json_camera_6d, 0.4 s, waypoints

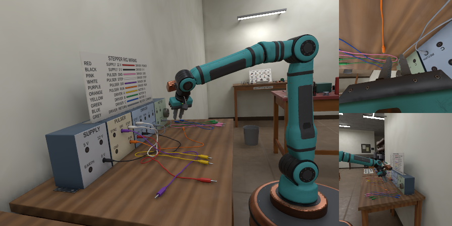R 44 19 1091, -13 76 64, -93 13 -35, 22. Camera 310, -9 -98 -18
{"arm": {"position": [0.044, 0.019, 1.091], "rotation": [0.351, 0.638, -0.686, -0.927, 0.133, -0.351], "gripper": 0.022}}

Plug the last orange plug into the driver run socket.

{"arm": {"position": [0.075, 0.027, 1.135], "rotation": [0.144, 0.609, -0.780, -0.989, 0.111, -0.096], "gripper": 0.022}}
